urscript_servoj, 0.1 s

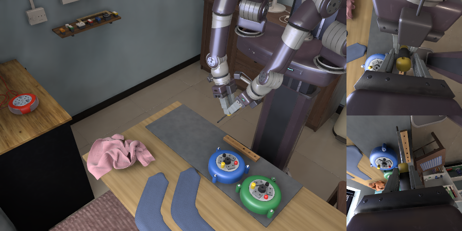R joints -11 33 37 109 95 26 -173, 345 -33 205, -1 45 -89, -100 1 2, 29. L joints -17 4 74 83 73 29 38, 344 -8 235, 1 -49 -87, -100 0 -1, 49. Torso joints 874. Base. Camera 1125 474 976, -50 -55 -67, -74 67 0
servoj([-0.1908, 0.5675, 0.6407, 1.8960, 1.6661, 0.4620, -3.0261]) # right
rq_move(175) # right
servoj([-0.2985, 0.0650, 1.2956, 1.4489, 1.2821, 0.5116, 0.6717]) # left
rq_move(123) # left
set_torso([0.874])
set_base([0.000, 0.000, 0.0000])

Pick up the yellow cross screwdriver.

servoj([-0.1903, 0.5677, 0.6397, 1.8965, 1.6647, 0.4624, -3.0250]) # right
rq_move(215) # right
servoj([-0.2979, 0.0671, 1.2939, 1.4492, 1.2799, 0.5124, 0.6733]) # left
rq_move(215) # left
